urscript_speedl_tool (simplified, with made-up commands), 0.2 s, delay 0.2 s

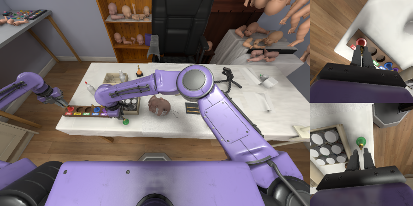R -198 549 253, 0 100 0, -1 0 -100, 18. L -579 563 341, 0 100 0, 87 0 49, 10. Base. Head 0 58. Camera 652, 0 85 53, 100 0 0

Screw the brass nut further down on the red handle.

right: speedl(in_tool([0.183, -0.022, -0.084, -0.03, -0.01, -0.45]), a=5)
right: rq_move(206)
left: speedl(in_tool([0.004, -0.001, 0.000, 0.00, -0.03, 0.20]), a=5)
left: rq_move(254)
set_base([0.000, 0.000, 0.00])
set_head([0.00, 0.00])
